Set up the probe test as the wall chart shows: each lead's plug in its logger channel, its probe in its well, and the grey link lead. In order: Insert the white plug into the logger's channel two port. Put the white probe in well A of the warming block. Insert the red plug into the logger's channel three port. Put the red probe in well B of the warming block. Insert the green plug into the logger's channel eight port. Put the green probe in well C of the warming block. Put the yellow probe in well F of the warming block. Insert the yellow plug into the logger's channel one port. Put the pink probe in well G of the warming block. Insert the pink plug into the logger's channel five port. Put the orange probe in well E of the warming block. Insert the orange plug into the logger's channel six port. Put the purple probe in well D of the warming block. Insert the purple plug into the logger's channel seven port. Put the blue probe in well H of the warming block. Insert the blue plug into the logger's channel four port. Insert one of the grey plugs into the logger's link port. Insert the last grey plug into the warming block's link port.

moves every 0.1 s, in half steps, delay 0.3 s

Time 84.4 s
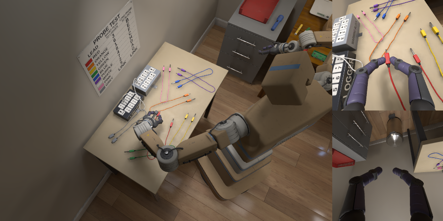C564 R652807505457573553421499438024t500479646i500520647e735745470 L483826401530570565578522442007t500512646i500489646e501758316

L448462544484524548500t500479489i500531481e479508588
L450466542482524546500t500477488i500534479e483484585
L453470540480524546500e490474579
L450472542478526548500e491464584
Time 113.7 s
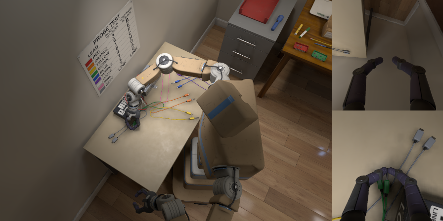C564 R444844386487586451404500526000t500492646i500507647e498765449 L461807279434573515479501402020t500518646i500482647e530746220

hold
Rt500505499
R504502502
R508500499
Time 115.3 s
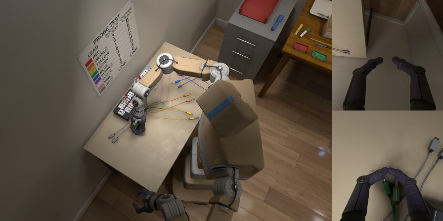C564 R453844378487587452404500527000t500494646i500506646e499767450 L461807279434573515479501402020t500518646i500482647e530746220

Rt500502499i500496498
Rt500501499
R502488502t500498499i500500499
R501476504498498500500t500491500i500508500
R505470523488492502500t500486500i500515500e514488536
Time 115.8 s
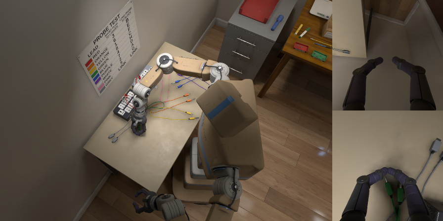C564 R454844377487587452404500527000t500493646i500506647e499767450 L461807279434573515479501402020t500518646i500482647e530746220

R506470547473484505500
R506474563463476503500
R506476565461474503500
R507480559465478504500i500501500
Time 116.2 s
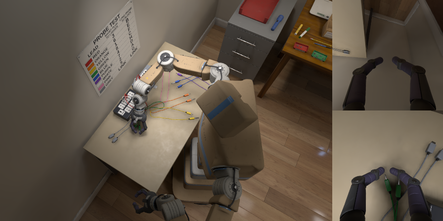C564 R454840380488583446403500523017t500482646i500515646e500765453 L461807278434573515479501402020t500518646i500482647e530746220

R506482549471482504500
R506484535477486503500t500501500i500499500
R503488521486492502500
hold
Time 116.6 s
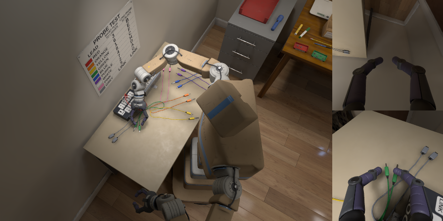C564 R455835392496567426400501506026t500478646i500521646e507768466 L461807279434573515479501402020t500518646i500482647e530746220

R504496502
hold
hold
hold
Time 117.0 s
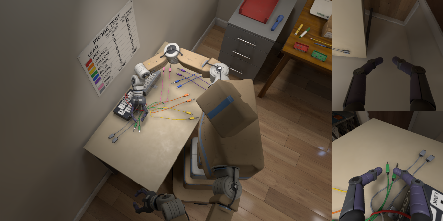C564 R456833396499560420400500501024t500479646i500520646e509769468 L461807279434573515479501402020t500518646i500482647e530746220

hold
hold
R502498498
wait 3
R501508490500498500500t500501500i500497499
R501522478500494500500t500509497i500486495
R500532468500492500500t500503499i500494498
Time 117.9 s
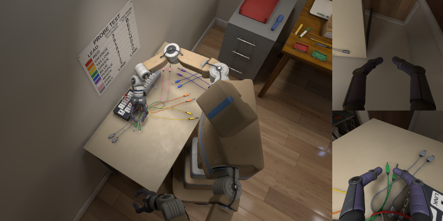C564 R456833395499560420400500501024t500479646i500520646e509769468 L461807279434573515479501402020t500518646i500482647e530746220

R499534464500492500500t500510497i500486495
R500534472500494500500t500497502i500507503
R502532484
R503522494
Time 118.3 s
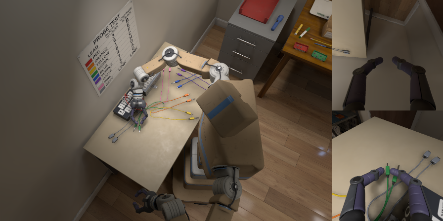C564 R455837391502560420400500497010t500485644i500511644e506771463 L461807279434573515479501402020t500518646i500482647e530746220

R502514500
hold
R504502502t500499500
R504502502500500500500
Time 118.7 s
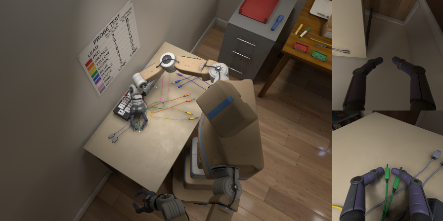C564 R455844387505560420400500494017t500483646i500517646e503775457 L461807279434573515479501402020t500518646i500482647e530746220

hold
hold
Rt500505500i500497501
hold
Rt500505500i500496500 L502496502
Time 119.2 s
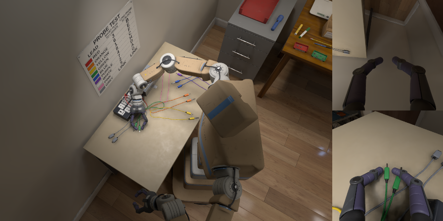C564 R455845387505560420400499494019t500481646i500517646e503775457 L461807279434573515479501402020t500518646i500482647e530746220

Rt500505500i500494500
Rt500505500
Rt500499500i500497500
Rt500508496i500485493
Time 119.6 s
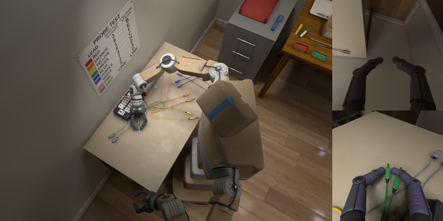C564 R455845387504560420400499494012t500487646i500515647e503775457 L461807279434573515479501402020t500518646i500482647e530746220

Rt500518491i500472485
Rt500525486i500464477
Ri500465479
Ri500465478
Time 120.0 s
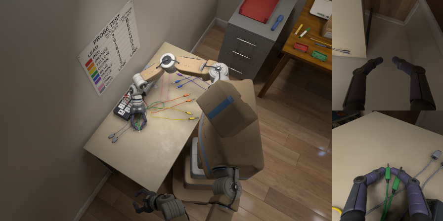C564 R455845387504560420400499494007t500489646i500512647e503775457 L461807279434573515479501402020t500518646i500482647e530746220

hold
hold
R504482501
R506460501502500500500
R515430506507496505500t500520489i500468481e506448531
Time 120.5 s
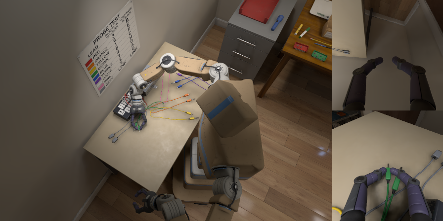C564 R455845387505560420400500494005t500490645i500512646e503775457 L461807279434573515479501402020t500518646i500482647e530746220

R528416516517492512500t500517492i500472485
R541410529533484522500t500519490i500469482
R546420538547476530500t500522488i500466479
R540428551558470536500t500523487i500465478
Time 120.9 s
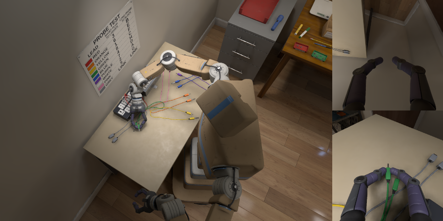C564 R456838387504562422400498493005t500490645i500512646e504770461 L461807279434573515479501402020t500518646i500482647e530746220

R528434562563462540500
R514446568563458540500
R499456574563456540500
R486466581563456540500e506428470
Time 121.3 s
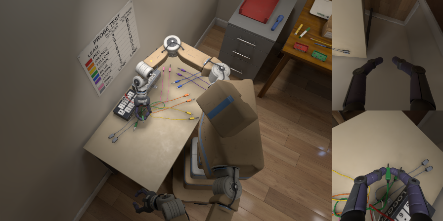C564 R464822395499583445405482476005t500490645i500512646e508750468 L461807279434573515479501402020t500518646i500482647e530746220

R475474586563454542500e507442475
R467484587561454542500e506462483
R461494586559454540500e503480490
R460508580557456540500
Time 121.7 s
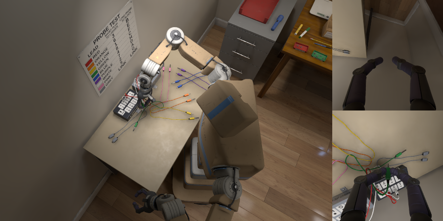C564 R464813411482597483424476439005t500490645i500512646e510733464 L461807279434573515479501402020t500518646i500482647e530746220

R465522568550460537500
R478542544531474524500
R489558525517488512500
R497558512507496505500
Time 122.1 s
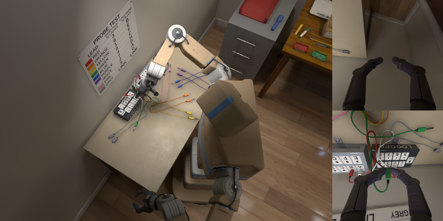C564 R455812430455588513455490411005t500490645i500512646e511728463 L461807279434573515479501402020t500518646i500482647e530746220

R501546504
R504530501t500520489i500468481
R502516500t500514493i500476488
R502508502t500509496i500483492
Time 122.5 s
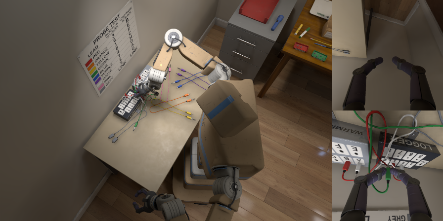C564 R451822436444581520467500406005t500490645i500512646e508736463 L461807279434573515479501402020t500518646i500482647e530746220

Rt500510496
hold
R502498500
hold
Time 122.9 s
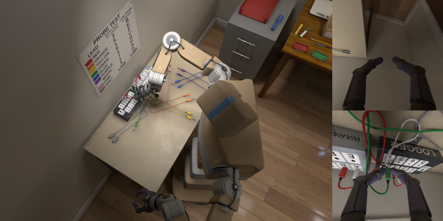C564 R451827436444580520467500406006t500489645i500512646e507739463 L461807279434573515479501402020t500518646i500482647e530746220

hold
R502498484
R500498470500500502500
R499506474
R501512494
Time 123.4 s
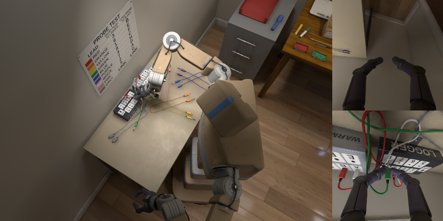C564 R451827436444580520467500406006t500489646i500512646e507740463 L461807279434573515479501402020t500518646i500482647e530746220

R504508517
R506502533
R505498541
R503498541
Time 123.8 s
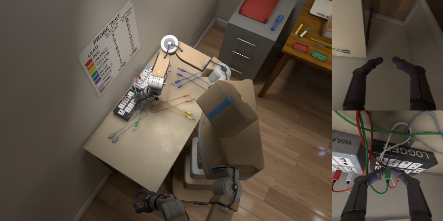C564 R451829432443580520467500406006t500489646i500512646e504741459 L461807279434573515479501402020t500518646i500482647e530746220

R503498541e525516541
R503498537e523522539
R503498510
R501498480
